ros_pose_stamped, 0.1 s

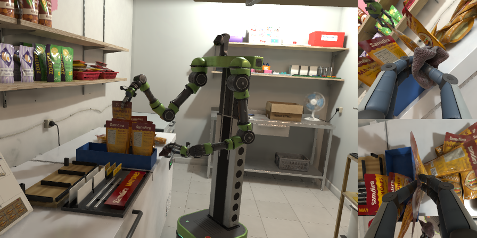R 678 -298 1200, 38 -21 -90, -64 -76 -10, 0, tips 0 -2 144, 12 11 149, -12 11 150. L 417 -60 940, 62 -77 16, -38 -47 -80, 0, tips 0 11 145, 12 -7 147, -12 -6 147. Base. Camera 1458 1575 1477, -55 -82 -17, -83 55 6
right_pose: {position: {x: 0.6784, y: -0.2976, z: 1.1997}, orientation: {x: 0.912, y: -0.345, z: 0.221, w: 0.030}}
right_gripper: {position: 0.0000}
right_thumb: {thumb_x: 0.0000, thumb_y: -0.0019, thumb_z: 0.1439}
right_index: {index_x: 0.0115, index_y: 0.0106, index_z: 0.1494}
right_middle: {middle_x: -0.0115, middle_y: 0.0112, middle_z: 0.1504}
left_pose: {position: {x: 0.4168, y: -0.0596, z: 0.9396}, orientation: {x: -0.395, y: 0.515, z: -0.761, w: 0.018}}
left_gripper: {position: 0.0001}
left_thumb: {thumb_x: 0.0000, thumb_y: 0.0106, thumb_z: 0.1446}
left_index: {index_x: 0.0115, index_y: -0.0070, index_z: 0.1474}
left_middle: {middle_x: -0.0115, middle_y: -0.0061, middle_z: 0.1472}
base: {forward: 0.0000, left: 0.0000, turn_left: 0.000}

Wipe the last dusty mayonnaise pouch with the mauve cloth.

right_pose: {position: {x: 0.6197, y: -0.2576, z: 1.1977}, orientation: {x: 0.914, y: -0.342, z: 0.213, w: 0.044}}
right_thumb: {thumb_x: 0.0000, thumb_y: 0.0159, thumb_z: 0.1339}
right_index: {index_x: 0.0115, index_y: -0.0114, index_z: 0.1382}
right_middle: {middle_x: -0.0115, middle_y: -0.0131, middle_z: 0.1379}
left_pose: {position: {x: 0.4271, y: -0.0540, z: 0.9394}, orientation: {x: -0.405, y: 0.483, z: -0.776, w: -0.028}}
left_gripper: {position: 0.0000}
left_thumb: {thumb_x: 0.0000, thumb_y: -0.0103, thumb_z: 0.1338}
left_index: {index_x: 0.0115, index_y: 0.0132, index_z: 0.1369}
left_middle: {middle_x: -0.0115, middle_y: 0.0129, middle_z: 0.1381}
base: {forward: 0.0001, left: 0.0000, turn_left: 0.000}
